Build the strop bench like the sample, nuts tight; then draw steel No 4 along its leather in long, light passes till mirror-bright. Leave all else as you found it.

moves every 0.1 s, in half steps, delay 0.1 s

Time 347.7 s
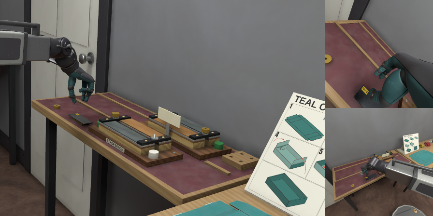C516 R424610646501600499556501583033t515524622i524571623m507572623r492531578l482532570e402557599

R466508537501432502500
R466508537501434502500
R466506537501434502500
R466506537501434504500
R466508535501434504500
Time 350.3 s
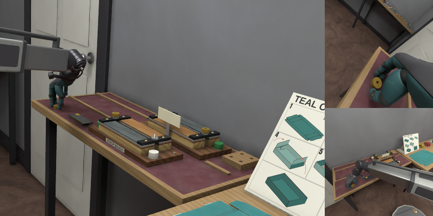C516 R399625667500600500439500579029t515525622i524568623m507570623r492531578l482532570e410570624

Rt500506500m500495500
Rt500501500i500499500
Rt501506498i499497500m499498499l501500500
Rt501511496i499494499m499496498r500499496l501499497
Rt501509497i499495499m500497498l502499496
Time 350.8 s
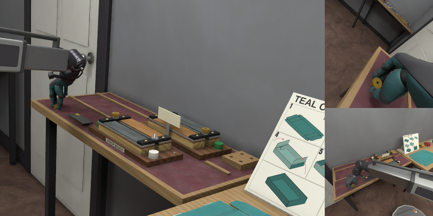C516 R400625667500600500439500579021t515529622i524563623m506566623r492531578l482532570e410570624

Rt501509497i499495499m500496498r500499496
Rt501510497i499494499m500495498r500499496l502500496
Rt501511496m500494498r500499496l501499496
Rt501513496i499493498m500493498r500499496l501499496
Rr500499496l501499496
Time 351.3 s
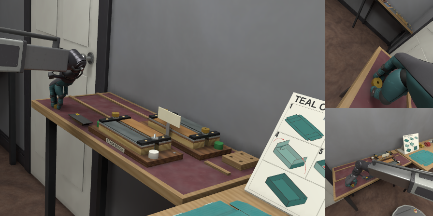C516 R400625667500600500439500579019t515530622i524562623m506565622r492530572l483531563e410570624

Rr500499496l501500497
Rt501514496r500499496l500500497
Ri499493499r500499496
Rt501515495i499492498r500500496l500501498
Rm500492497
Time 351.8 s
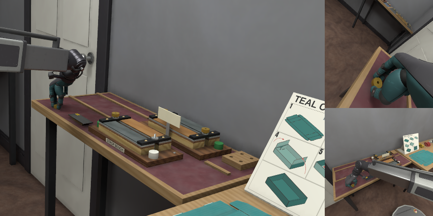C516 R400625667500600500439500579019t515530622i524562623m506565623r492528566l483530558e410570624

Rr499500497
Rt501515495
R502496499t501516495i498492498
R502484499m499491497r500501498
R505470495i498491498
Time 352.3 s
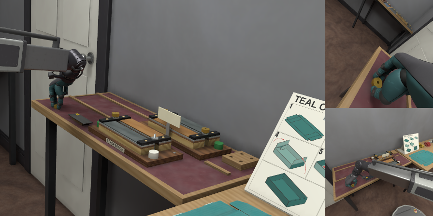C516 R400624667500600500439500579018t515530622i524562623m506565623r492528564l483531557e410569624

R517458482500498500500t502517494
R531454469500494500500
R546458448500492500500
R559466432500492500500
R564478419500490502500
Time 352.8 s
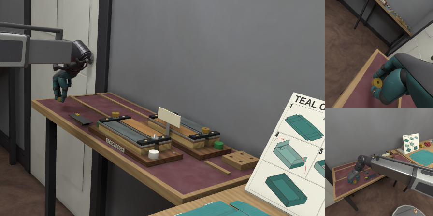C516 R407614658500600500435500576018t515530622i524561623m506565623r492529564l483531556e419560615

R565486414498490501500
R564488411498490500500
R563490409500490500500
R563490409500490500500
R565490409498490500500
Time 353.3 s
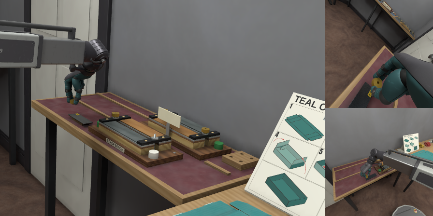C516 R424610635500600501429499570018t515530622i524561623m506565623r492529564l483531556e433557595

R566490412498488500500
R570490413498488500500
R573490416498490500500
R576492420498490500500
R579492423498488500500
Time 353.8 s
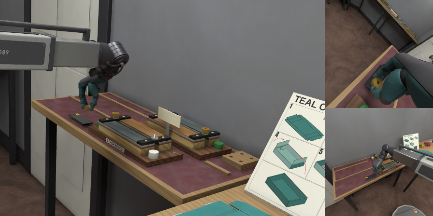C516 R442607612500600501422499563018t515530622i524561623m506565623r492529564l483531556e450554578

R585492427498488500500
R590490432498488500500
R593490437498488500500
R594490439498490500500t501517494
R593490441498490500500
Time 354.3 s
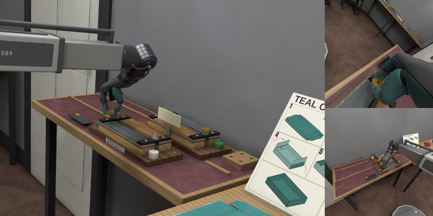C516 R464604594500600501416500554018t515530622i524561623m506565623r492529564l483531556e472552566

R593490441498488500500
R594492439500488500500
R590492440500490500500
R583490441498490500500
R570494446498490500500
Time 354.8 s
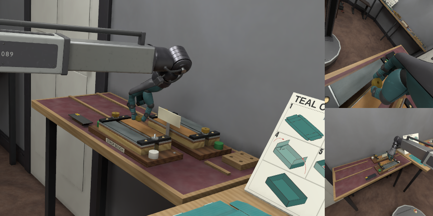C516 R488602578499600501411499546018t514530622i523561623m506565623r492529564l483531556e495550556

R555498454498492500500
R537508468
R522514479
R509512490500498500500
hold
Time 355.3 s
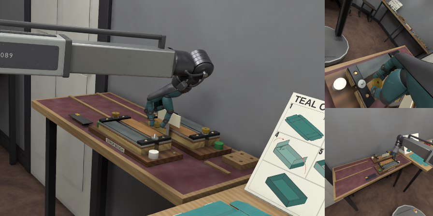C516 R499603568500600500409500542018t514530622i523561623m506565623r492529564l483531556e504552551

hold
hold
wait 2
R501500496
R498500491501500502500m501491496
R497502487
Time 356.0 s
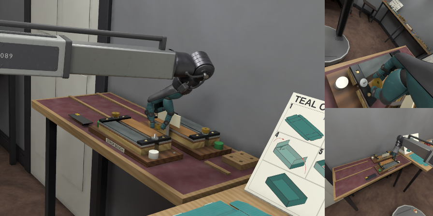C516 R499604568499600500409499541018t514530622i524561623m506565623r492529564l483531556e503552550

R499502487501500504500
R499502487501500504500
R499502487
R497500489501500502500
R496502491501500504500
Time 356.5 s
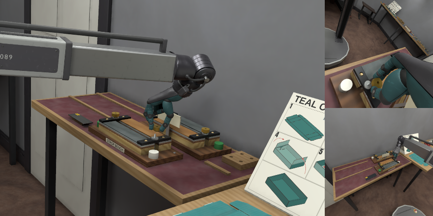C516 R498604565496600501409496541018t514530622i524561622m507565622r492529564l483531556e504553547

R498506491501500504500
R501508490
R500506492501500502500
R499504496
R500504498
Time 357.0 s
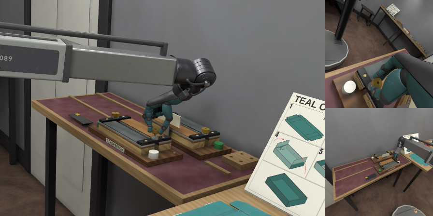C516 R497606563493600502409493541018t514530622i524561622m507565622r492529564l483531556e504556545

hold
R502502499
R502502500
hold
R500502500
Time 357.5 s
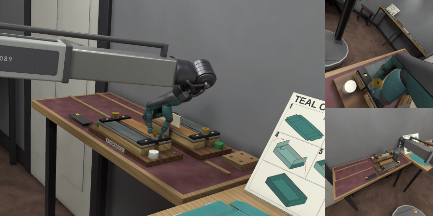C516 R498607563493600502409493541018t514530622i524560622m507565622r492529564l483531556e504556545

hold
R500502498
R500502498
R500504498
R500506500t503517494
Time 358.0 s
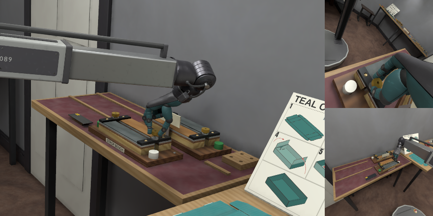C516 R497607563493600502409493541018t514530622i524560622m507565622r492529564l483531556e504557545

R502506500
hold
R500502498
R500502500
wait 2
R502502500498500493500
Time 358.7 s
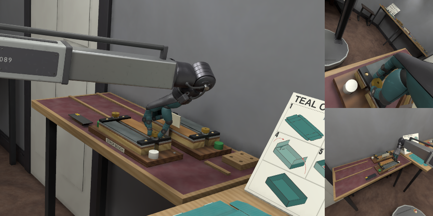C516 R497608563494600502409493541018t515530622i523560622m507564622r492529564l483531556e504558545

R501500502495508486500
R500500502496546491500
R502502500499588496500
R502502500500608498500t500515495i499494498m499493497
R502502500500612500500t500516495i499492498m499492497
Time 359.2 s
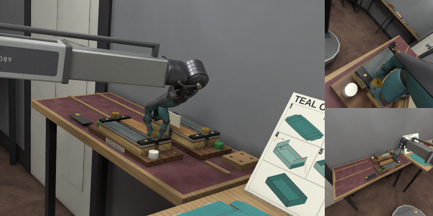C516 R497608563500600499434501575018t516530622i524561623m507564622r492529564l483531556e493556535

R502502500500612500500t500517494
R502502500500612498500
R502502499500612498500
R502502499500612498500
R502502499500612498500
